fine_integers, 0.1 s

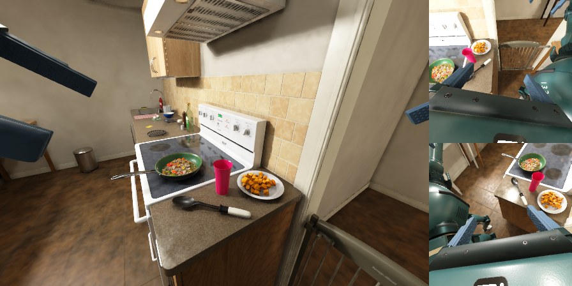R 282 -240 1353, 28 70 -66, 94 -32 6, 110. L 244 148 1380, 47 -67 -58, -88 -42 -23, 110. Base. Head 4 23. Camera 122 6 1397, 92 6 -39, 7 -100 0
28234,-24025,135340,-20339,-14964,-9727,11000,24447,14764,138042,20723,-14808,12440,11000,0,0,0,658,3955

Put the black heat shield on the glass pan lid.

28244,-24025,135368,-20336,-14960,-9730,11000,24471,14760,138026,20720,-14807,12443,11000,1,0,-45,658,3955
